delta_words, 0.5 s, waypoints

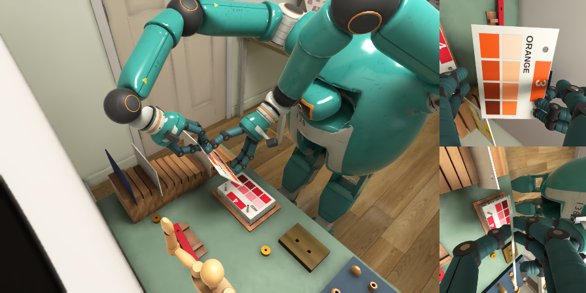R -60 481 525, 59 75 31, 65 -67 36, 0, tips 0 -8 144, 12 6 145, -12 6 146. L 6 512 505, -70 60 -39, -53 -80 -29, 120, tips 0 69 145, 12 -68 146, -12 -68 147. Base. Camera 1472, -1 68 73, 100 1 0

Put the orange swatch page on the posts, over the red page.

R up 1 tipaway 0t500523486i500483490m500479488 L left 10 down 9 near 5 tipaway 1 tipright 1 close 14t500493500i500509500m500508500 B500500500
